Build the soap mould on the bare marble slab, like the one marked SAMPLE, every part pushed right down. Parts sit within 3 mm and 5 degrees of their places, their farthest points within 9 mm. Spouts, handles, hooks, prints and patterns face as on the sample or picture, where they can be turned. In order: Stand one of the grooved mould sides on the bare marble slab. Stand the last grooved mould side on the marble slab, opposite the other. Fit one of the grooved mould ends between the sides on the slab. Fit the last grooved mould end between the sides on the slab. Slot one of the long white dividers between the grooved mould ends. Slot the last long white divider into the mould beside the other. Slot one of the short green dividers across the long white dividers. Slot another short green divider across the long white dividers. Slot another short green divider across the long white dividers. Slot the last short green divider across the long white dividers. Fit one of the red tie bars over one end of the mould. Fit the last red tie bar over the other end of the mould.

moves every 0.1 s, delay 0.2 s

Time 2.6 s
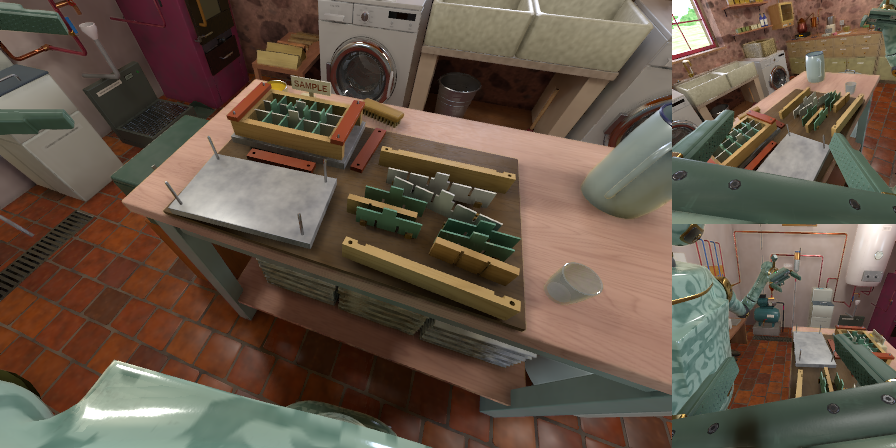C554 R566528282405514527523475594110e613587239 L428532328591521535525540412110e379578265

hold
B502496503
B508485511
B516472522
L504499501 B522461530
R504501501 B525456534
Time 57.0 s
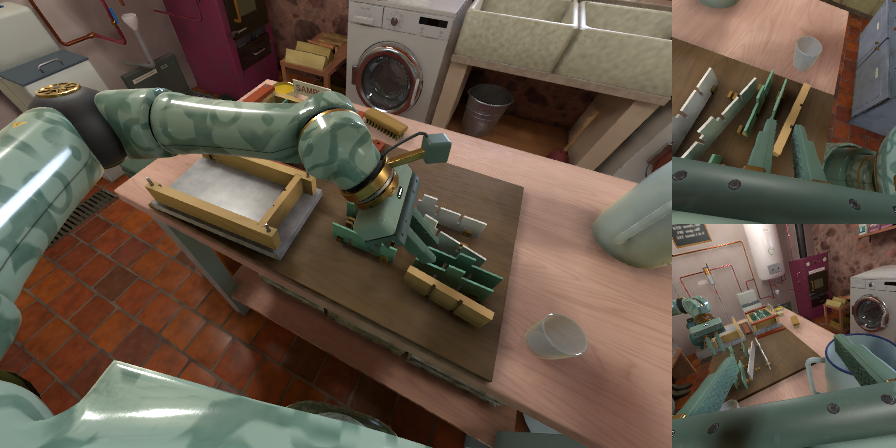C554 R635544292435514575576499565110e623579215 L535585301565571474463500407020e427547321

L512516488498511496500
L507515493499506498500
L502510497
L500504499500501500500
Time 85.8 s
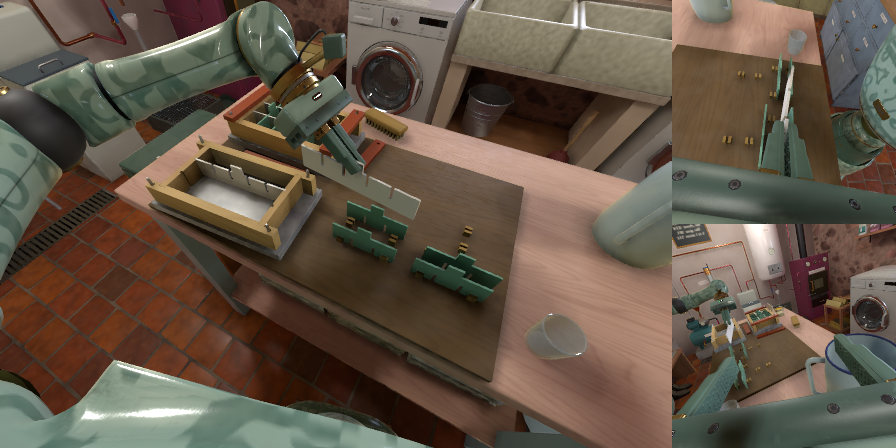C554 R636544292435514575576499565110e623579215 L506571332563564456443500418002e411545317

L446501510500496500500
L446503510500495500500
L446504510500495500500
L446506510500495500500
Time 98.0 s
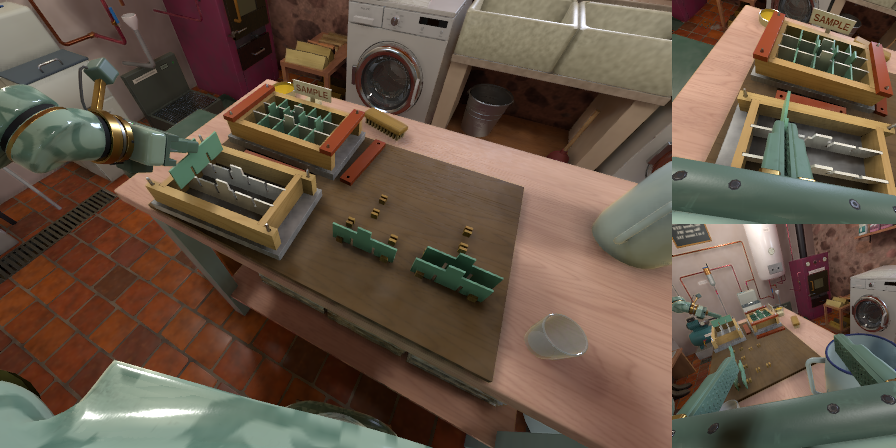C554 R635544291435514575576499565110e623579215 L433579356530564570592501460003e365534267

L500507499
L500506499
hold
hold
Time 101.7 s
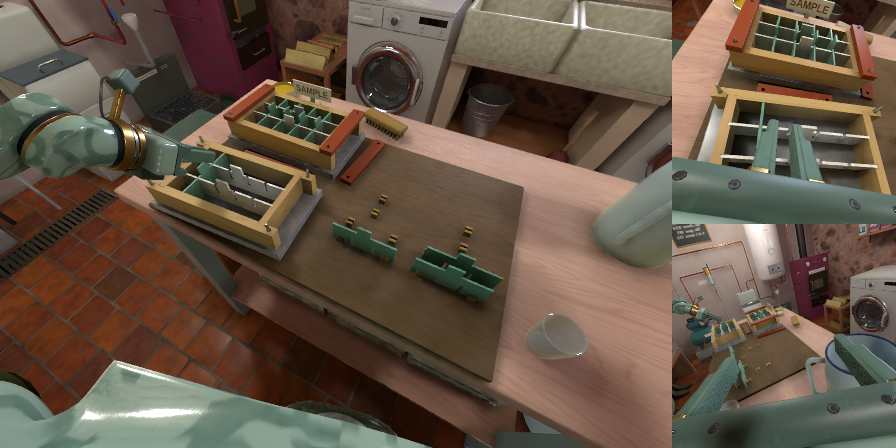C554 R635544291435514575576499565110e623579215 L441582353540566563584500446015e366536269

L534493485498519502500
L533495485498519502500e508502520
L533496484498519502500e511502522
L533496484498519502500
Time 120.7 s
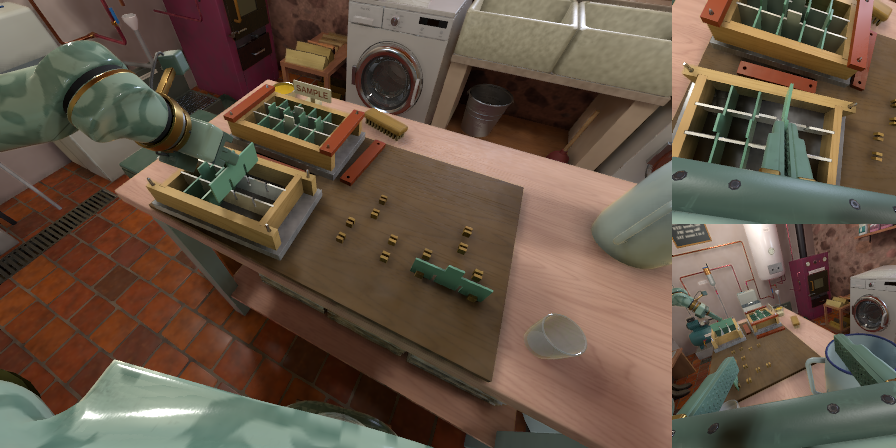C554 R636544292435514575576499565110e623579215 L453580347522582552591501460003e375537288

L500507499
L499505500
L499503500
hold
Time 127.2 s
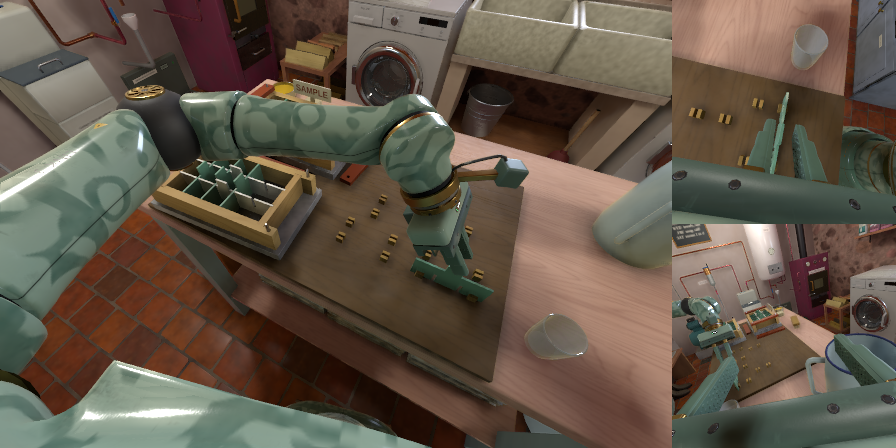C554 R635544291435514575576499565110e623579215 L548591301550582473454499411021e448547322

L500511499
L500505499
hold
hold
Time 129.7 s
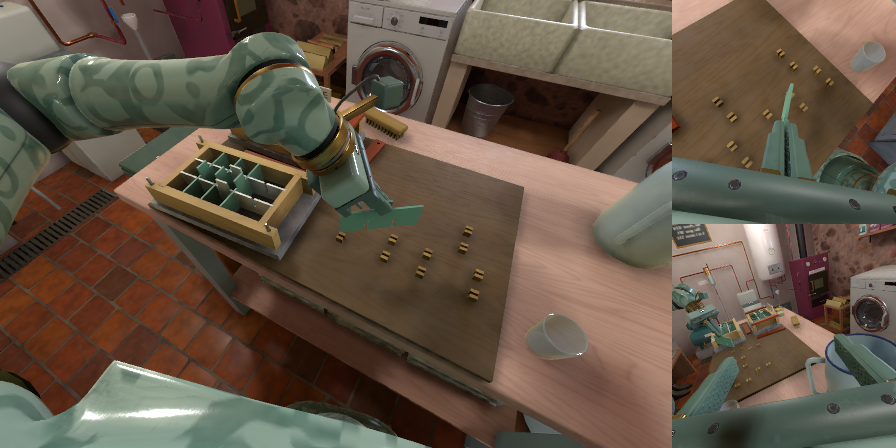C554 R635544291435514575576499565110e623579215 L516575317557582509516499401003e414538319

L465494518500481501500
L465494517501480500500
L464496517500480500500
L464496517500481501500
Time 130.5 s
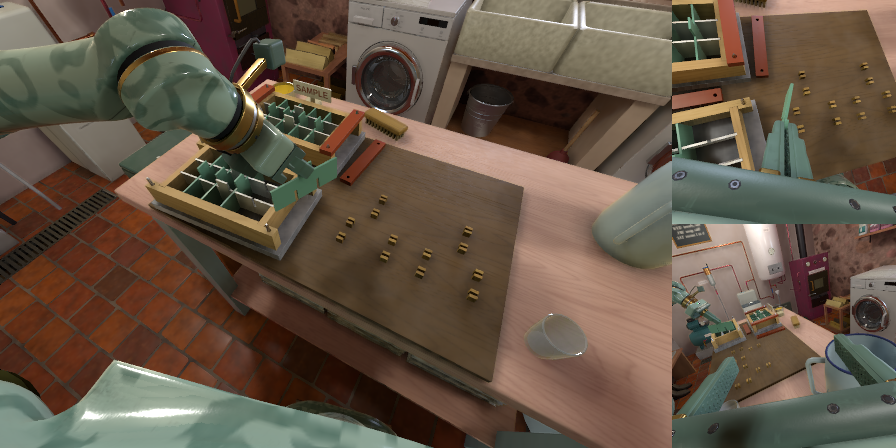C554 R636544292435514575576499565110e623579215 L486571332543582538566500425003e392534306

L464503516500481500500
L465507515500482501500
L469511514501484501500
L478514510501488501500
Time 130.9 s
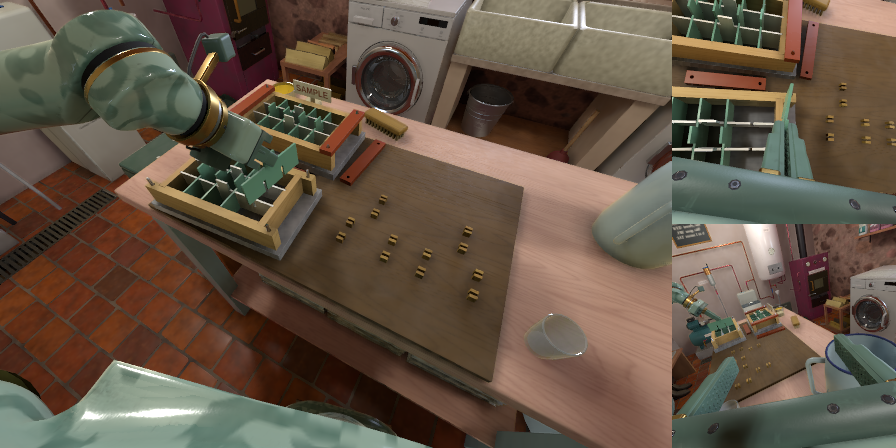C554 R636544292435514575576499565110e623579215 L471572339531582548584499446003e384534299

L487515505500493500500
L494509502500497500500
hold
L500500499
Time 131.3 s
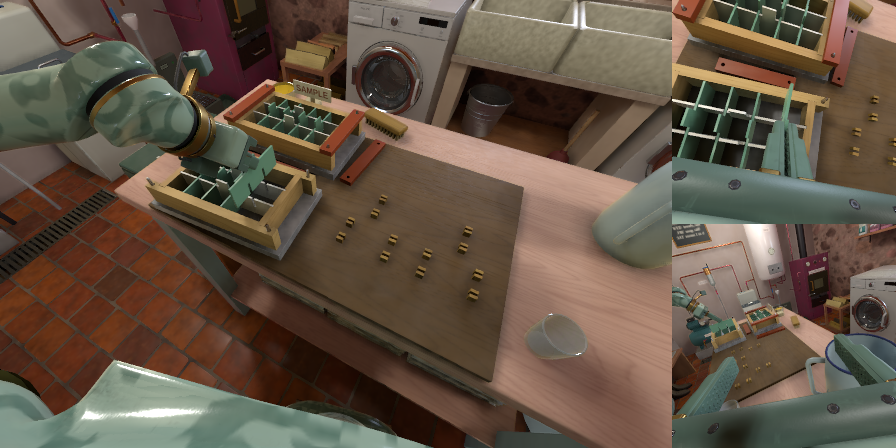C554 R636544292435514575576499565110e623579215 L463578343523582552591500459003e380536295

hold
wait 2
L501502500
L501505500
L500506500
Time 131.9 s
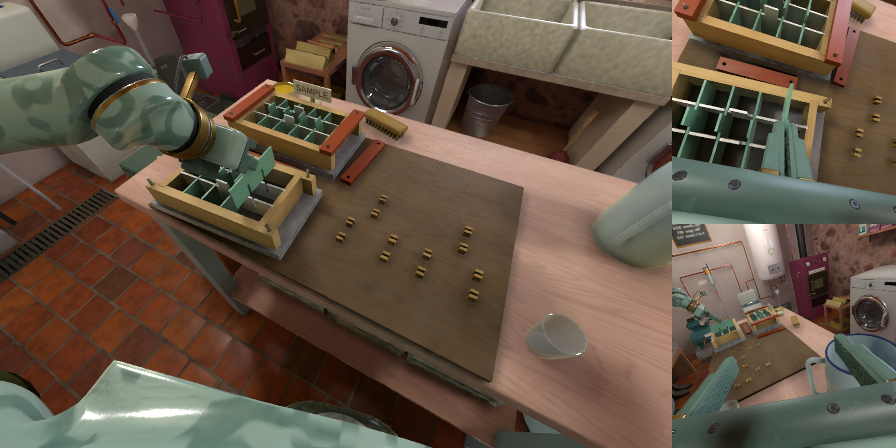C554 R636544292435514575576499565110e623579215 L463578343523582553591500460003e380537295

L500506499
L500506499e500499500
L500507499
L500506500
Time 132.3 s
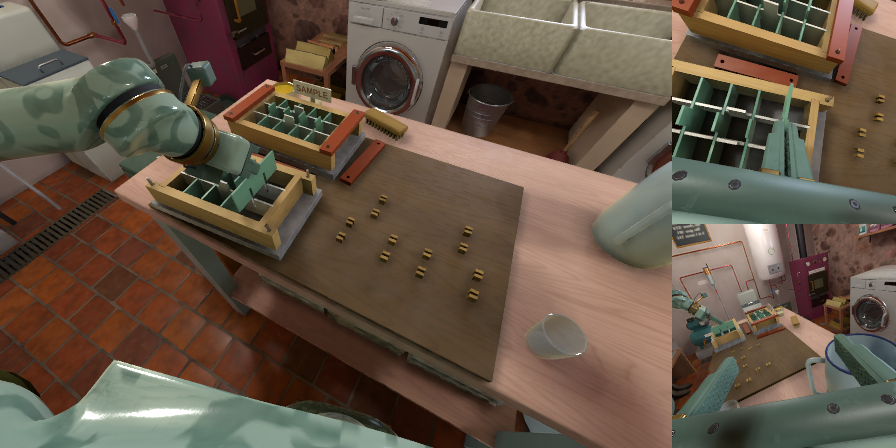C554 R636544292435514575576499565110e623579215 L463581343523582553591500459003e380538295

L500506500
hold
hold
hold
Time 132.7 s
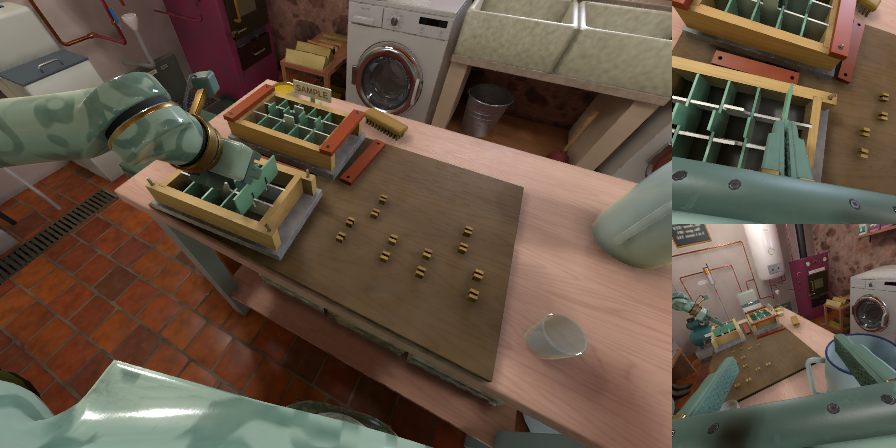C554 R636544292435514575576499565110e623579215 L463584343523582553591500459003e380538295

L499506499
L499512499
L499514499
L499512500
L499507499
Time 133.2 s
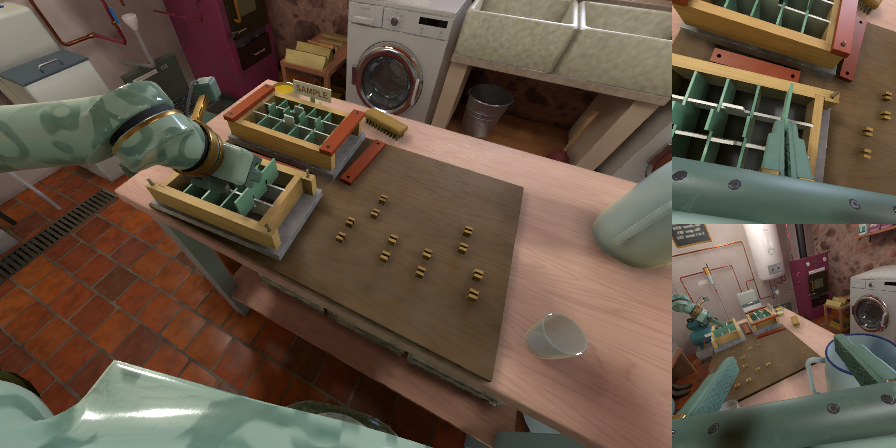C554 R636544292435514575576499565110e623579215 L463586343523582553591500459003e380539295

L500502499
L500500499
hold
L499501499
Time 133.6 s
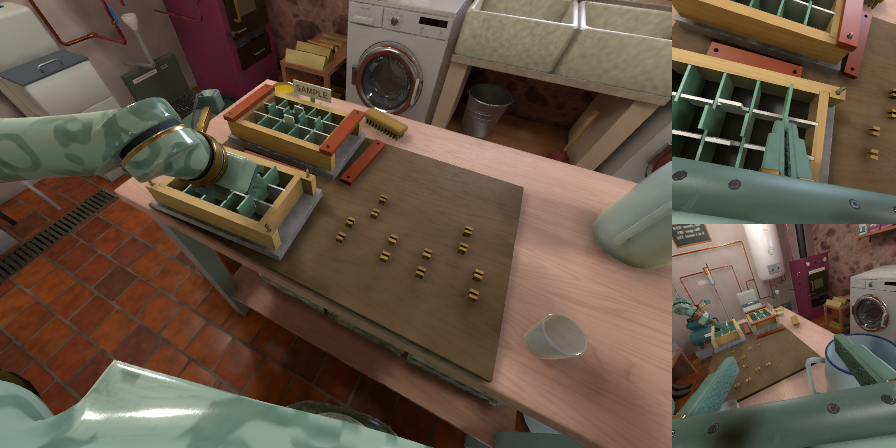C554 R636544292435514575576499565110e623579215 L463589343523582553591501459003e380540295

L499505499
L500509499
L500511499
L499509499
L499505499
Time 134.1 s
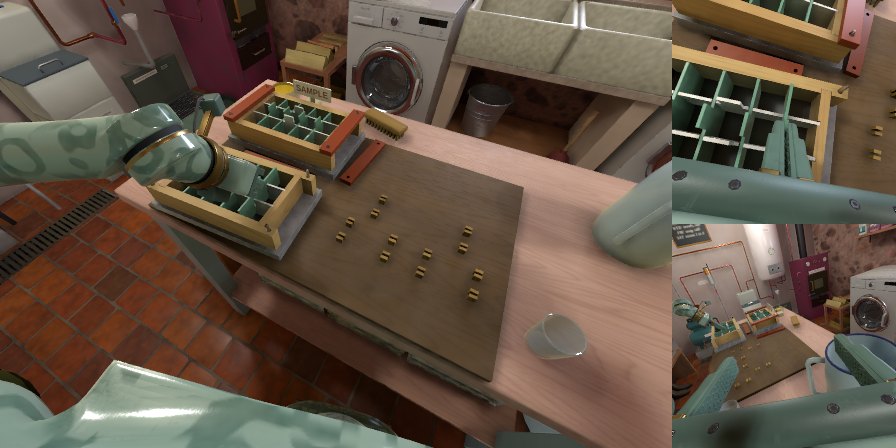C554 R636544292435514575576499565110e623579215 L463591343523582553591500460003e380541295

hold
hold
hold
L499502500500500500512
L499501500
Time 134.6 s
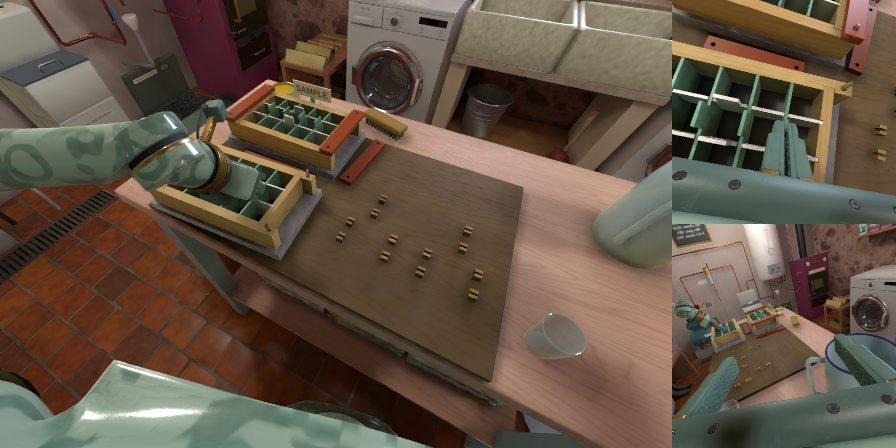C554 R636544292435514575576499565110e623579215 L463593343523582553591501459003e380542295

hold
hold
L501498499
L500492499
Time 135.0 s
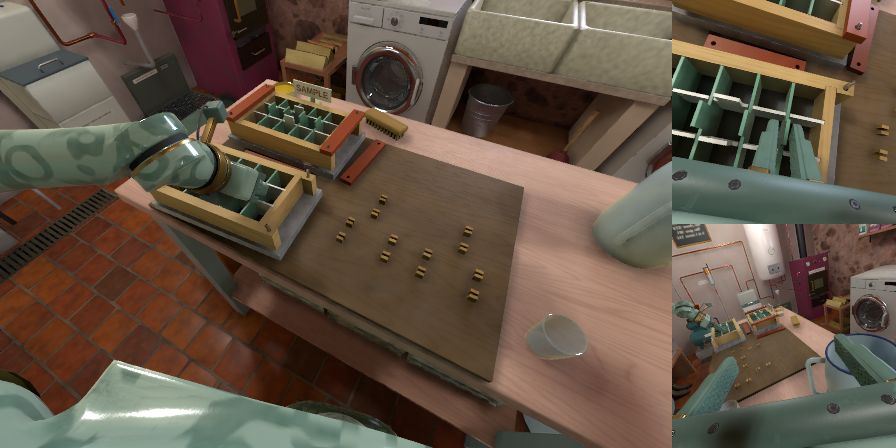C554 R636544292435514575576499565110e623579215 L463594343523582553591501459015e380542295

L500484500
L500475500
L500470500
L500473500
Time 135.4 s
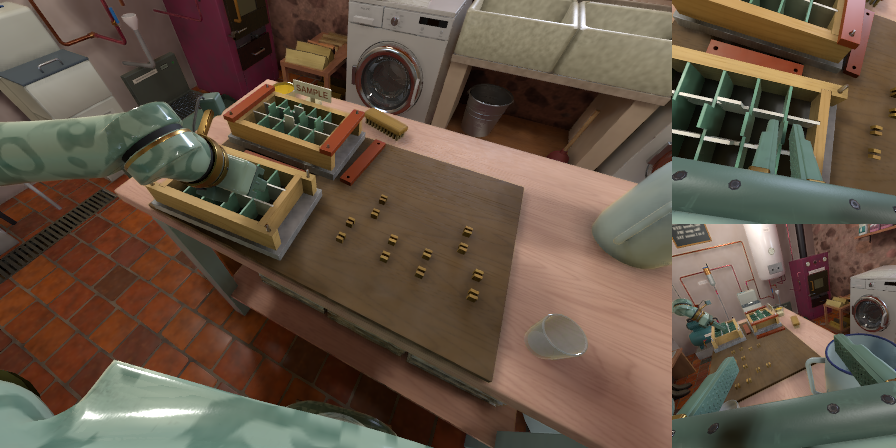C554 R636544292435514575576499565110e623579215 L463589343523582553591501459015e380541295

L500480500
L500490500
hold
hold
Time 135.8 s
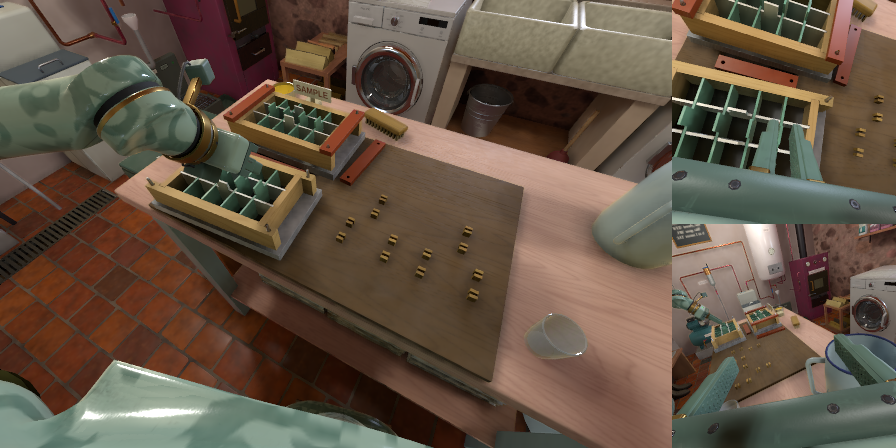C554 R636544292435514575576499565110e623579215 L463579343523582553591500459015e380537295

B500501499
B501505490
B503512473
B505521454
L499500500 B506527442
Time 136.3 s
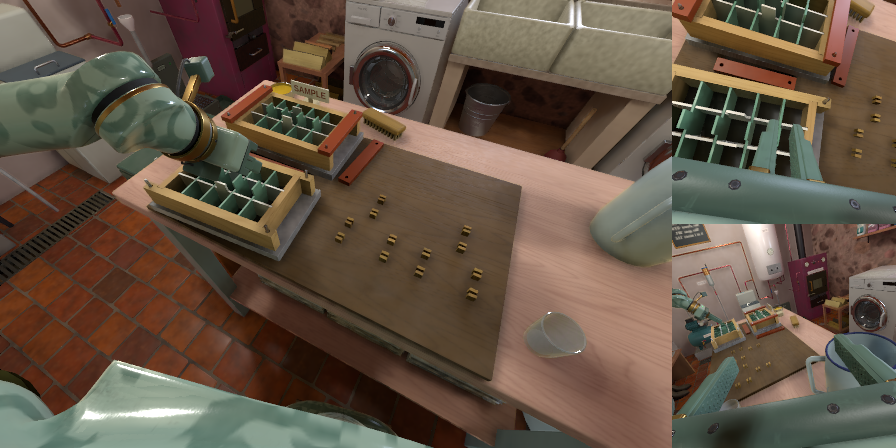C554 R635544292435514575576499565110e623579216 L463579343523582553591501459015e379537294

B507530437
B507528440
B505524449
B503516465
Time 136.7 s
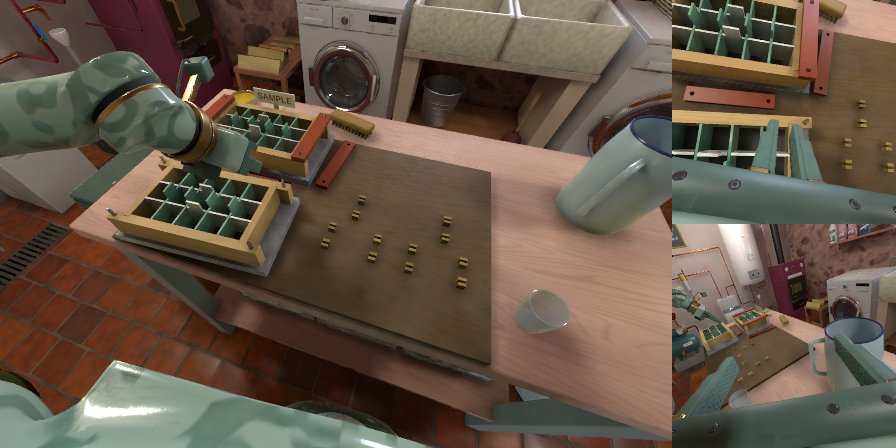C554 R636544292435514575576499565110e625579218 L463579343523582553591500459015e380537292

B501507484
hold
hold
hold
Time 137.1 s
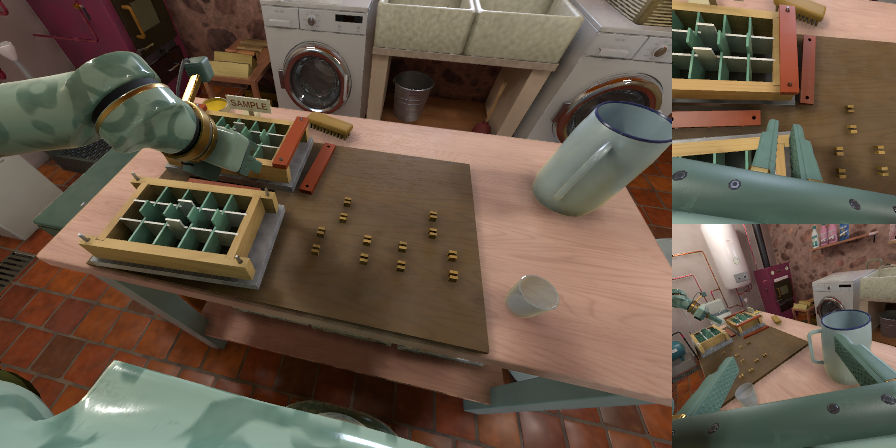C554 R636544291436514575576499565110e623579215 L463579343523582553591500459015e380537295

hold
L501492501499500500500
L504484505498500501500
L511482515493499503500
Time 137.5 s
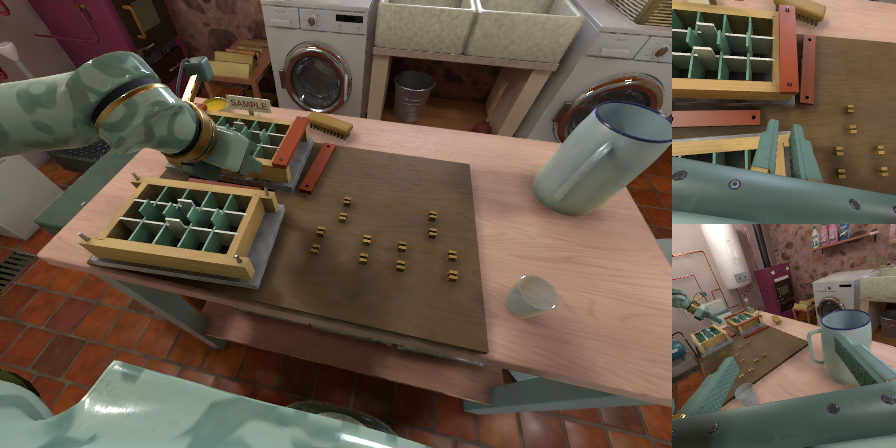C554 R636544292435514575576499565110e623579215 L463579343523582553591500459015e380537295

L518487525488497505526
L524496531485497507500
L527506534483497507500
L528514535483497507500
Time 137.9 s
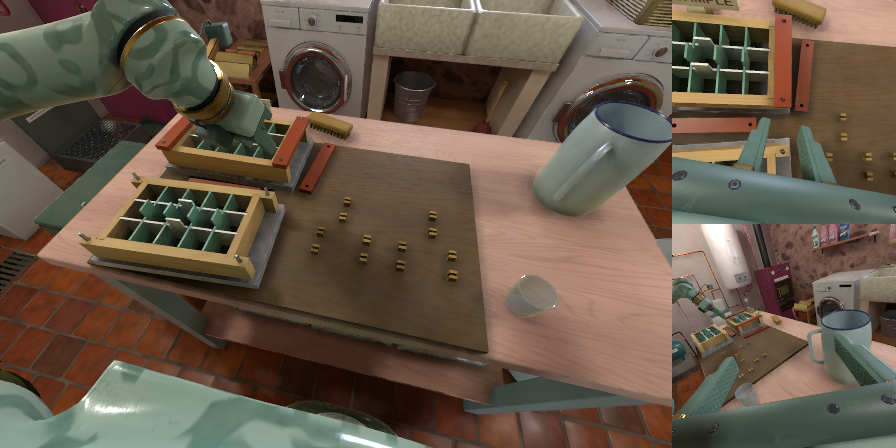C554 R636544292435514575576499565110e623579215 L468573350518589543592500462041e388534303

L527519534483496507500
L526524534483496507500
L525528533484497506500
L522533528487498505500
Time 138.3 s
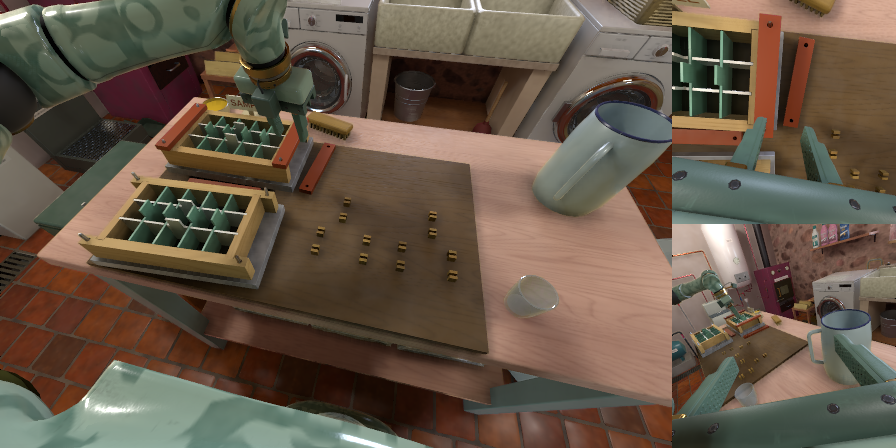C554 R635544292436514575576499565110e623579215 L480579365506598519594500466041e410531317

L517535521490498504500
L509530512
L502523505
L498512501501500500500
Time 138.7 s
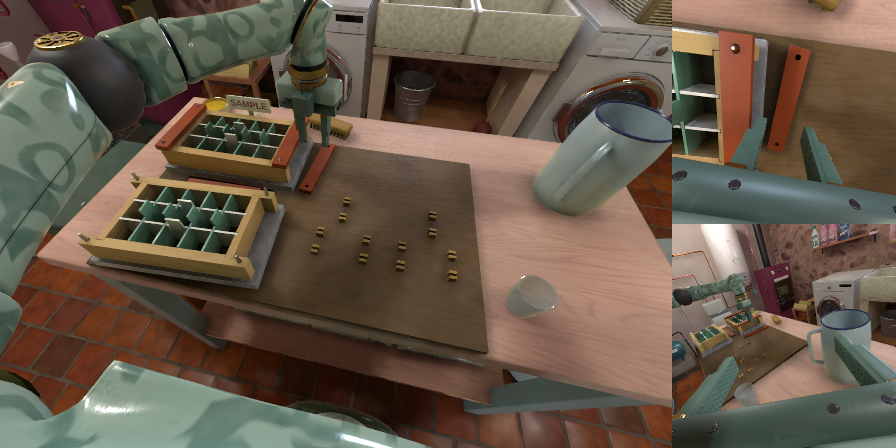C554 R635544292435514575576499565110e623579215 L488592375499600500595501469041e435534323

hold
L500500500
hold
L500501500
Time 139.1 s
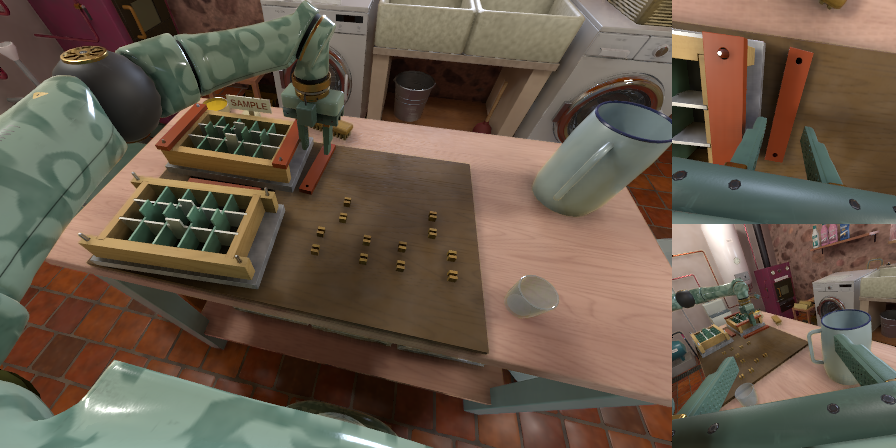C554 R636544292435514575576499565110e623579215 L488597376499600500595501469041e438537323

L500508500
L501516500
L501524499
L500527499500499500500
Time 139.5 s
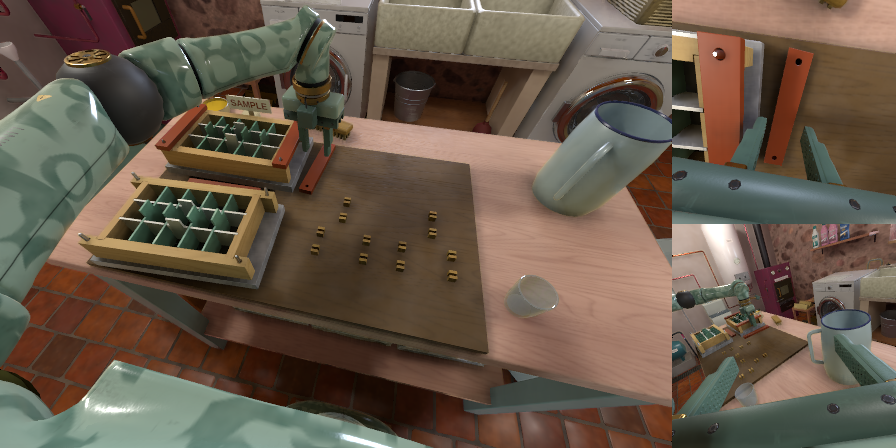C554 R636544292435514575576499565110e623579215 L488599376499600500595501469041e438538323

L499523499
L499516500
L500508500
hold
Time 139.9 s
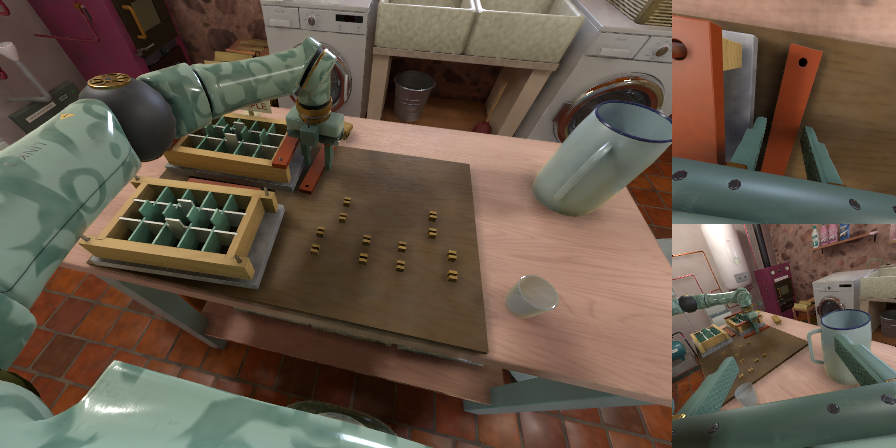C554 R636544292435514575576499565110e623579215 L488609375499600500595501470041e439544323

hold
L500499499500500500460
hold
hold
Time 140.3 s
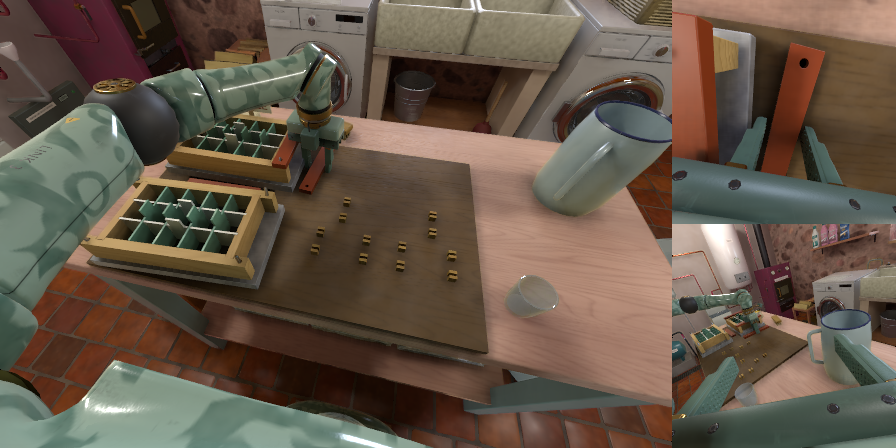C554 R636544292435514575576499565110e623579215 L488610376499600500595501470041e440545323

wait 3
L500493500
L500485500
L500474499
L498466497
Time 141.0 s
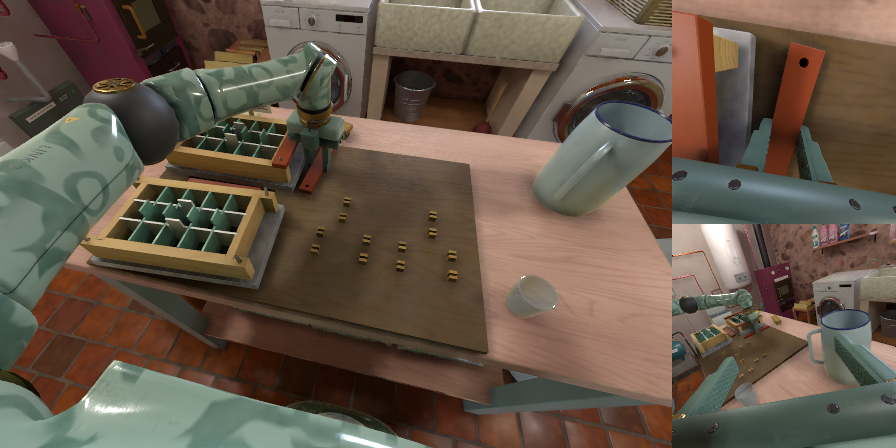C554 R636544292435514575576499565110e623579215 L489610375499600500595501470028e440545323

L495458490
L490456479500499500500
L485462467500497500500
L481470459499496500500
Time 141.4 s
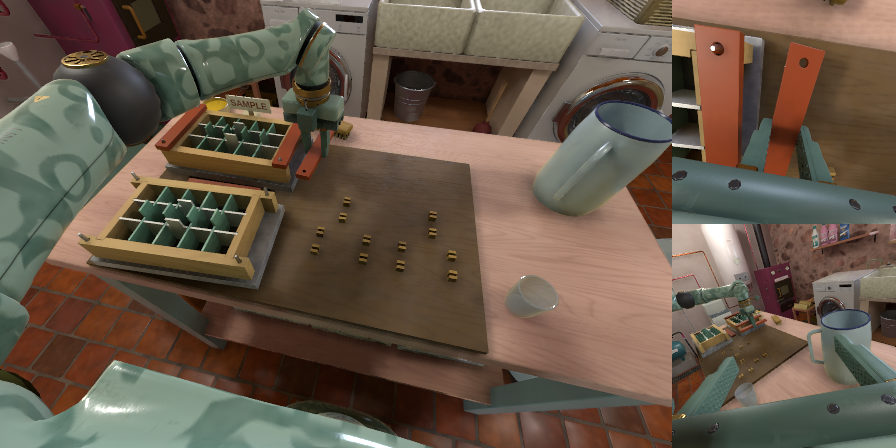C554 R635544292435514575576499565110e623579215 L488596374499600501595501470028e436537323

L479477455498496500500
L478482453498496500500
L478487451499496500500
L477492450499496500500
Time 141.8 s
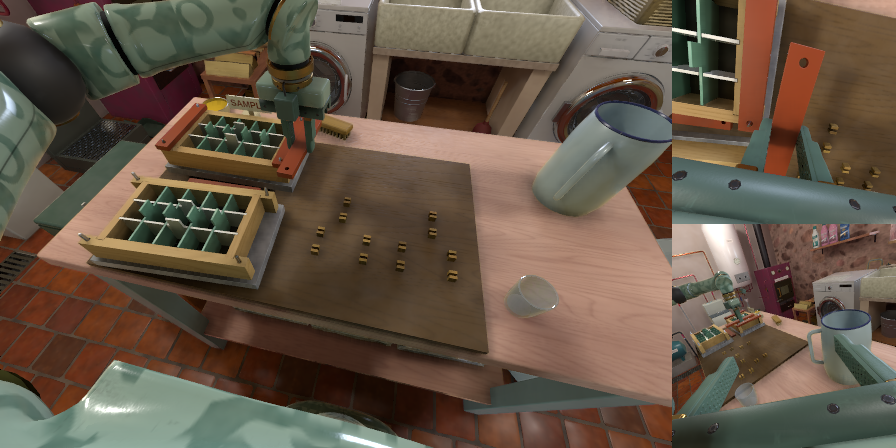C554 R636544292435514575576499565110e623579215 L481583359500600501597501474028e419530321

L477496450499495500500
L477500450499495500500
L479506453499496500500
L481511459499497501500
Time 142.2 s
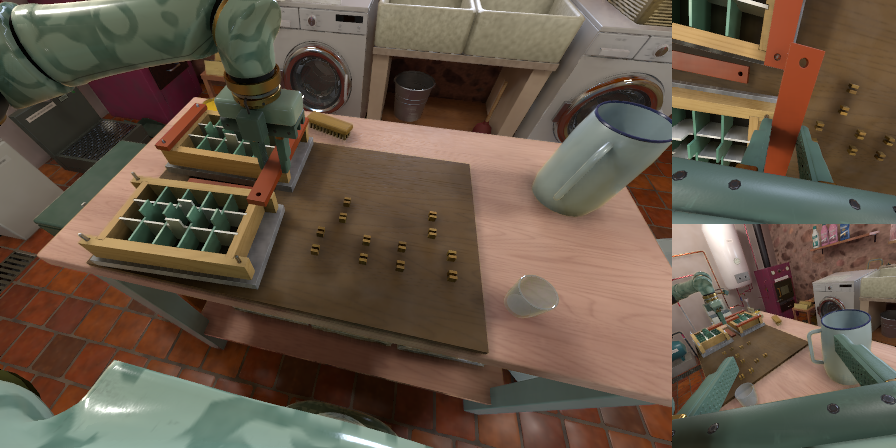C554 R636544292435514575576499565110e623579215 L472579339500600501598500480028e404530314

L487514472499498501500
L493514485
L497509494499499500500
L499503498
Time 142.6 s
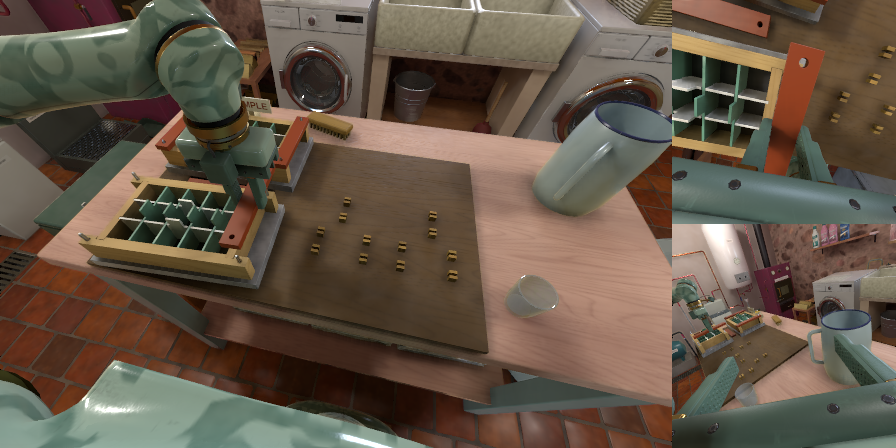C554 R636544292435514575576499565110e623579215 L465583323499600501599501485028e394533308

hold
hold
L500503500
L500506500
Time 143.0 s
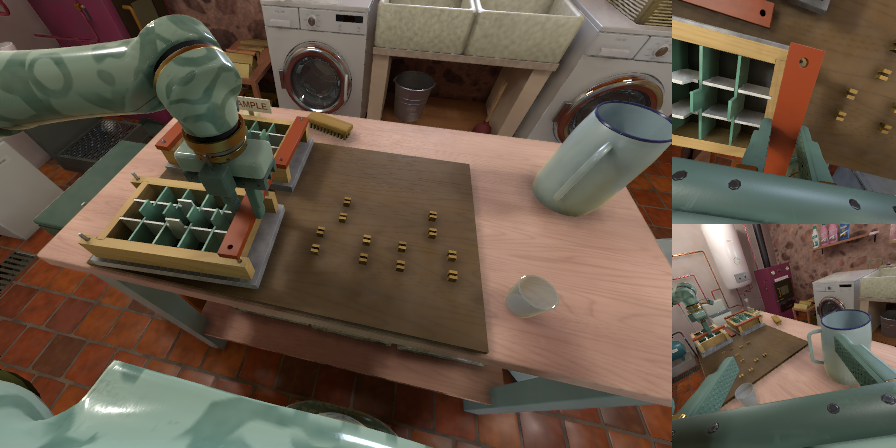C554 R636544292435514575576499565110e623579215 L464585321499600500599501485028e393534308

L500507499
L500506499
L500506500
L500507500
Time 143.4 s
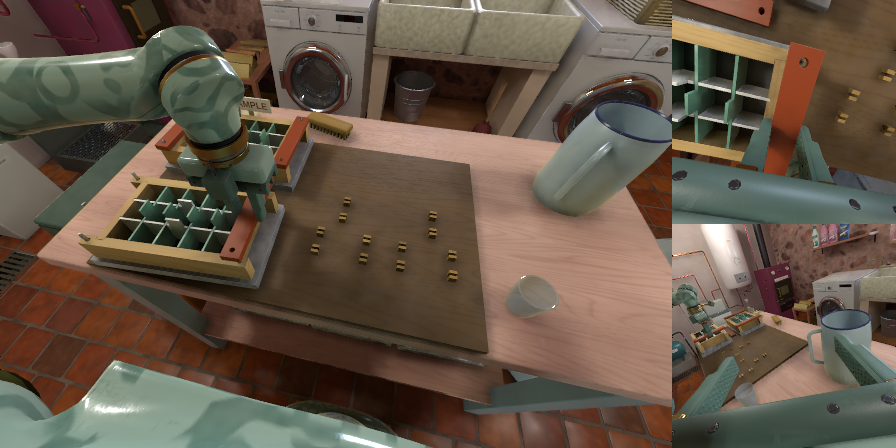C554 R636544292435514575576499565110e623579215 L464588321499600500599501485028e393535308

L500509500
L500508500
L500506499
hold
